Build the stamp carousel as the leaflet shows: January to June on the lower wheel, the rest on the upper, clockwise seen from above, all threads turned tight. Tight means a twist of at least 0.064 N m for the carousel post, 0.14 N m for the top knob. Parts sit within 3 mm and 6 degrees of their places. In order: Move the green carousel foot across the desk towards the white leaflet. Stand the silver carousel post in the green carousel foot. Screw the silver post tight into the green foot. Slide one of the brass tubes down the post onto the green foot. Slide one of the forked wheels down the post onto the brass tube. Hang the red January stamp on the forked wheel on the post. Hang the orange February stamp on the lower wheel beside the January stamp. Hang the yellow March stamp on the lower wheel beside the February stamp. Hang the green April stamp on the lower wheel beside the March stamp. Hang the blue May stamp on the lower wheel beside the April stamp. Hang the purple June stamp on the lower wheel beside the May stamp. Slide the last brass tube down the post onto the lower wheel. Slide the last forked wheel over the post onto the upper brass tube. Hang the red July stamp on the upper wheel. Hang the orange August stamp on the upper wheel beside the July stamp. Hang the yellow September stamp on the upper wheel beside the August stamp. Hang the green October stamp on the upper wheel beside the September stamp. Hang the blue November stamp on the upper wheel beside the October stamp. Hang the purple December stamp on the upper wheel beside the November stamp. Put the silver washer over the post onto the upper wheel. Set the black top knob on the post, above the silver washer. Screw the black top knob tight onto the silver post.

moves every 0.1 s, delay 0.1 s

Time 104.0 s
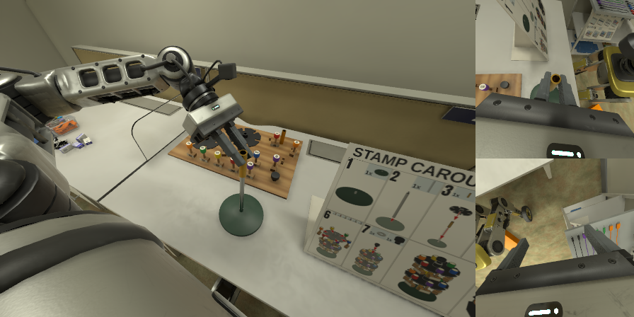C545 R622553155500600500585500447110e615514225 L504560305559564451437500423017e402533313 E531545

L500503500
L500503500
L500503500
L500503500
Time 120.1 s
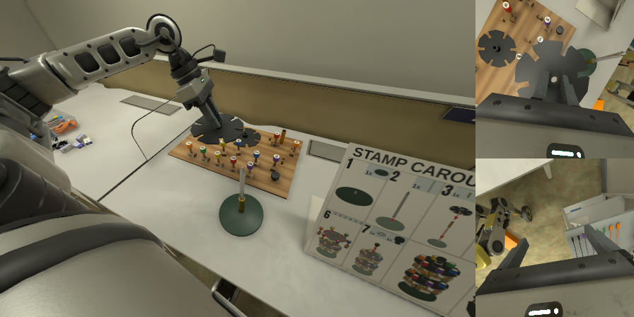C544 R622553155500600500585500447110e615514225 L488563343543590493483500401023e402531313 E531545

L521493450500517499500
L521493450499518500500
L521494452499518500500e518495514
L518495458500517500500e517493513
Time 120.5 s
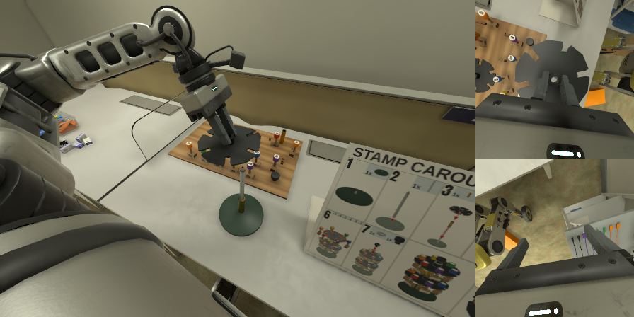C544 R622553155500600500585500447110e615514225 L497560321539590482458500409023e407530317 E531545

L514498467500515500500
L508504480499511500500
L504509491499507499500
L501508497
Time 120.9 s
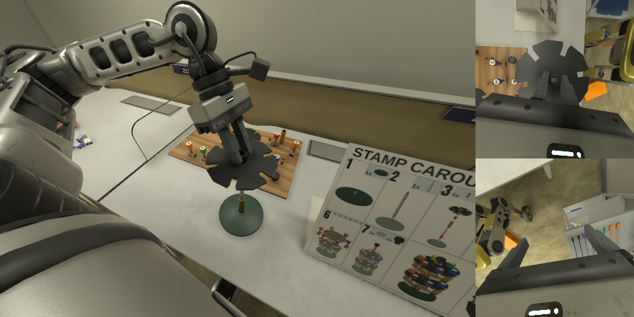C544 R622554155500600500585500447110e615514225 L502560307534590474439500421023e414528322 E531545

L500504500
hold
hold
hold
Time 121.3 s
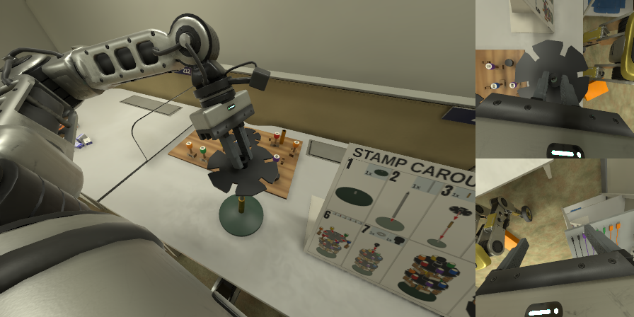C545 R622553155500600500585500447110e615514225 L503563306534590472437500422023e414529322 E531545

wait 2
L500500500
L500502500500500501500
L500503499
L501504499
L501505499
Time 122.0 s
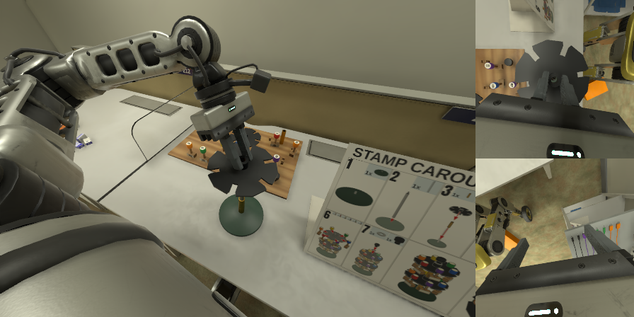C545 R622553155500600500585500447110e615514225 L503563306533590473437500422023e414529322 E531545

L500506500
L500506500
L500506500
L500505500
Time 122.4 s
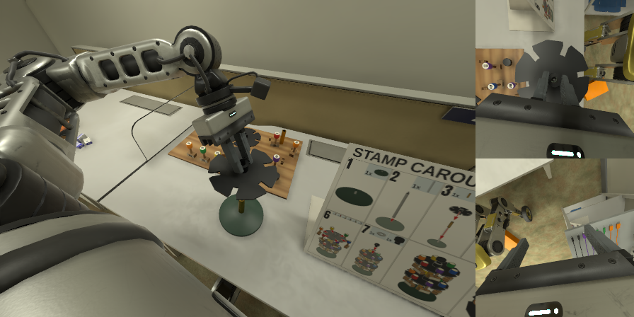C545 R622553155500600500585500447110e615514225 L503566306534590472437500422023e414530322 E531545

L499505500
L500504500
hold
L500500500
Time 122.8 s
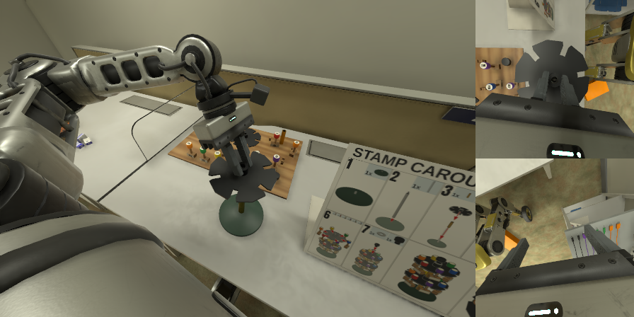C545 R622553155500600500585500447110e615514225 L503568306533590472437500422023e414531322 E531545

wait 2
L500505500
L500512500
L500523500
L500531500
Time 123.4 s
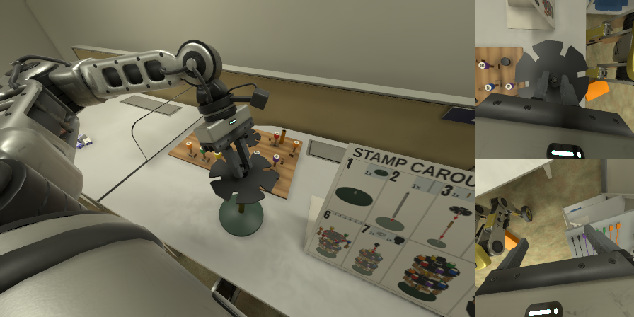C545 R622553155500600500585500447110e615514225 L503571306534590473437500422023e413532322 E531545

L500536500
L499537500
L499534500
L500530500
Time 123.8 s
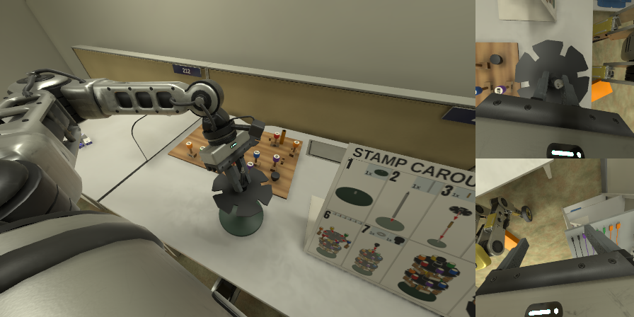C545 R622553155500600500585500447110e615514225 L503585306533590472437499422023e413536321 E531545

L500521500
L500512500
L500505500
L500502500500500500521
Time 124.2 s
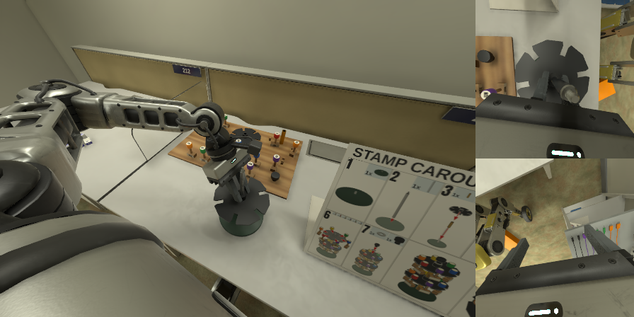C545 R622553155500600500585500447110e615514225 L503595306533590472437500422023e413540321 E531545

hold
hold
hold
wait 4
L497491502e498492499
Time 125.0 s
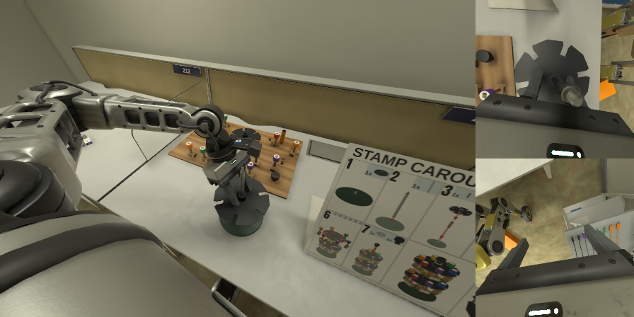C545 R622553155500600500585500447110e615514225 L503596306533590472437500422044e413540321 E531545

L494483505
L492480512499499499500
L492482519498496498500
L492491529497494496500
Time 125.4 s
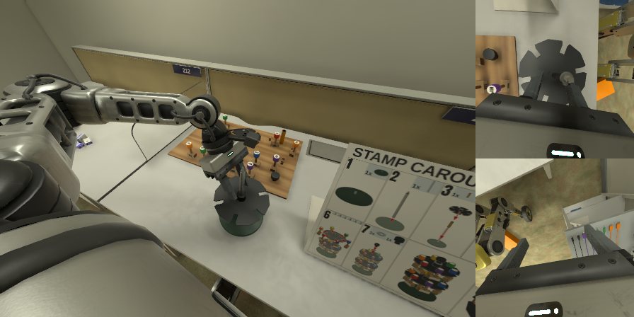C544 R622553155500600500585500447110e615514225 L501590308534590472438500422044e410537319 E531545

L493501538496492494500
L492506545495491493500
L491507549496491493500
L491508551497490493500
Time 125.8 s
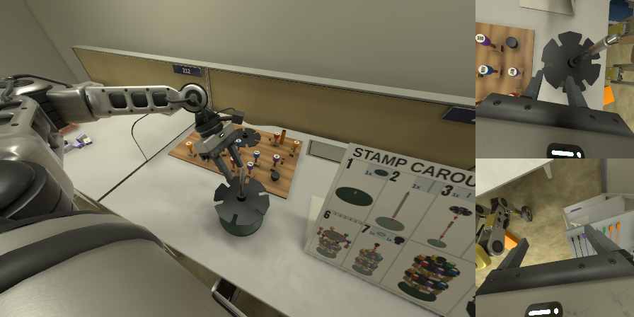C545 R622553155500600500585500447110e615514225 L498589324544585471447499416044e405536316 E531545

L492508550497490493497
L493508542497491493500
L495510533497491493500
L497515521498492494500
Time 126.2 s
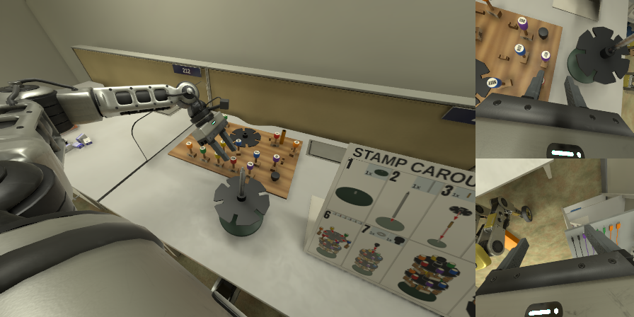C545 R622553155500600500585500447110e615514225 L494592344557578474459499409041e406538316 E531545

L498519510499494496500
L499516503500497498500
L500510500
L501505499
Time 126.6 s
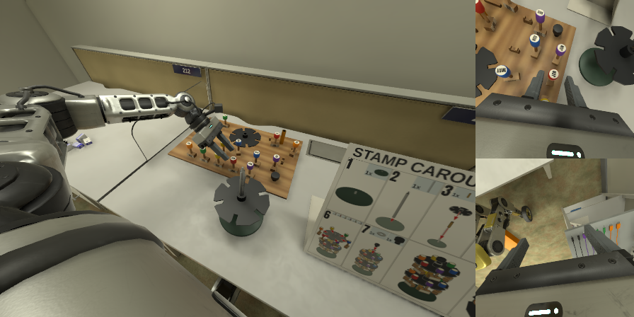C545 R622553155500600500585500447110e615514225 L493599350564573477467500406041e406541316 E531545

hold
L500500500
hold
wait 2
L502502499
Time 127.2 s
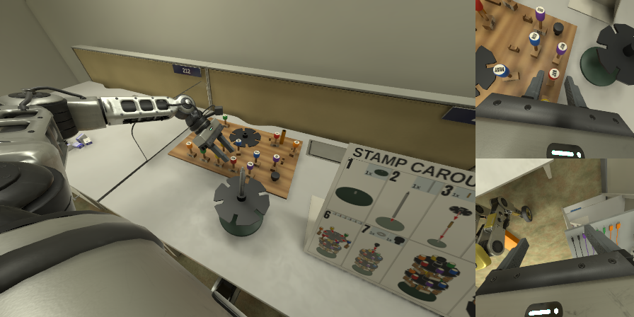C545 R622553155500600500585500447110e615514225 L493600350564574477467500406041e406541316 E531545

L505506499
L508510498
L509510498500499499500
L506507499
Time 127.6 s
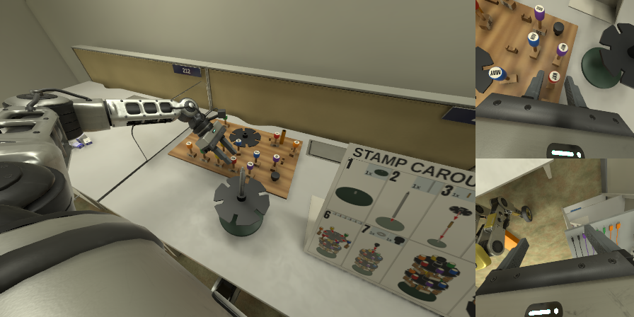C545 R622553155500600500585500447110e615514225 L496603349564573477467500406041e408542317 E531545

L503504499500500500460
hold
hold
L500500500
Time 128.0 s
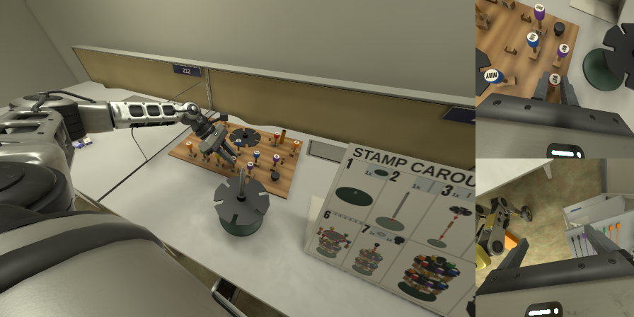C545 R622553155500600500585500447110e615514225 L497604349564573478467500406023e408543317 E531545

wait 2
L500490500
L499480499500501499500
L497476495500504499500
L493478488499507500500
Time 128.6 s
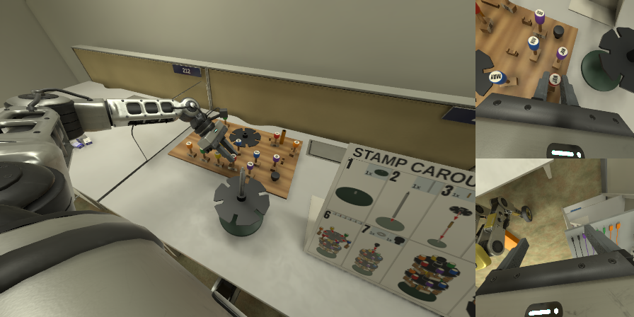C545 R622553155500600500585500447110e615514225 L497600349565573478467500406022e408542317 E531545

L487486476500512500500
L482494465500517500500
L477499459500519500500
L475499456499519500500
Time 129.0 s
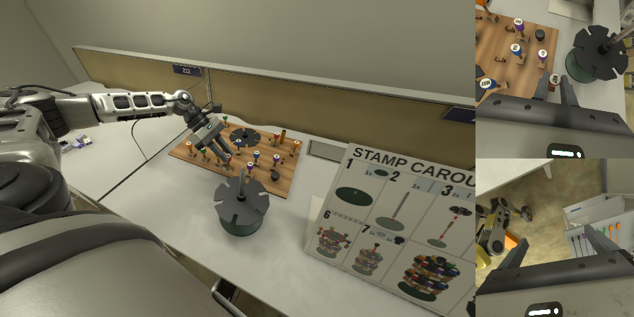C544 R622553155500600500585500447110e615514225 L492594339560573467451501413022e403539314 E531545

L475499455499520500500
L475499455500520500500
L477499456500520500500
L480499458500520500500
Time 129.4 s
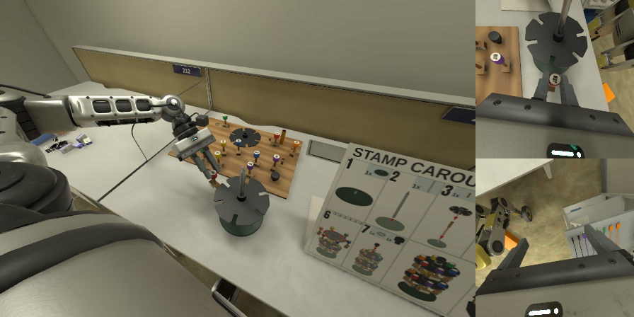C545 R622553155500600500585500447110e615514225 L481593320548573451428501430022e397537307 E531545

L490499465499520500500
L500499472499519500500
L510499479500515501500
L515500485500511500500e515506517
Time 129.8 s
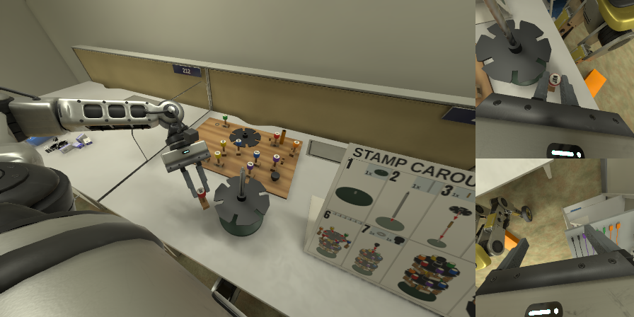C544 R622553155500600500585500447110e615514225 L476593305532573439411501454022e396536306 E531545

L514500492500507500500e513504514
L509500496e507500508
Le502500502
hold
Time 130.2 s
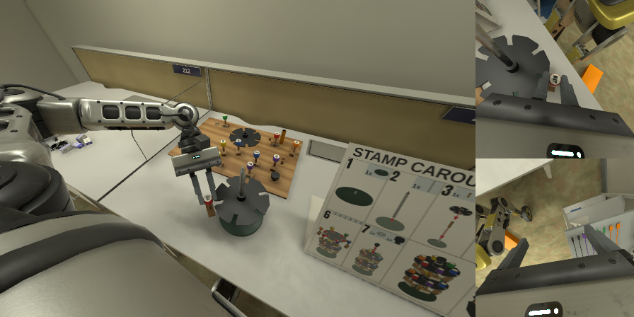C545 R622553155500600500585500447110e615514225 L481593300525573436407500464022e401538312 E531545

L500500500
hold
hold
L502500500
L505500501
